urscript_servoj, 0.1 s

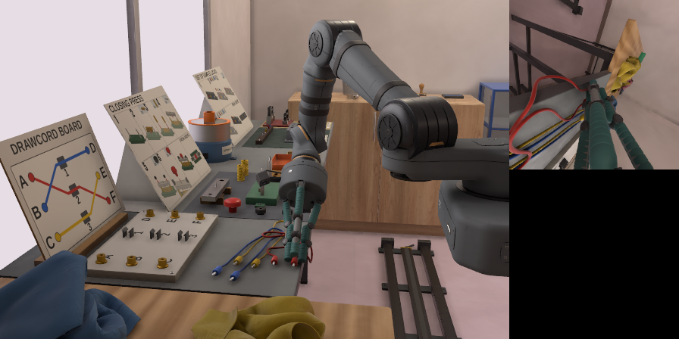R joints -11 65 56 109 8 79 17, 419 -17 20, -1 80 -59, -87 29 40, 15. Torso joints 700. Base. Camera 297 1024 457, 18 -95 -25, -98 -19 0
servoj([-0.1990, 1.1407, 0.9720, 1.8989, 0.1449, 1.3719, 0.2979])
rq_move(225)
set_torso([0.700])
set_base([0.000, 0.000, 0.0000])

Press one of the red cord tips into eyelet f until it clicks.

servoj([-0.2003, 1.1406, 0.9745, 1.8974, 0.1500, 1.3704, 0.2968])
rq_move(255)
